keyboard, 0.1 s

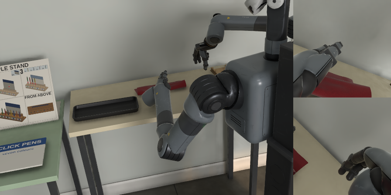R 195 714 1611, -2 100 7, -34 -7 94, 62, tips 17 7 123, 27 86 125, 6 86 124, -13 40 67. L 54 800 1570, 79 41 46, 44 16 -89, 28, tips 58 -104 74, 33 -142 96, 6 -153 101, -22 -144 97. Base. Camera 1622, -5 48 88, 99 11 0

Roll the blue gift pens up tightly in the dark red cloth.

R> x1 L> r9 s1
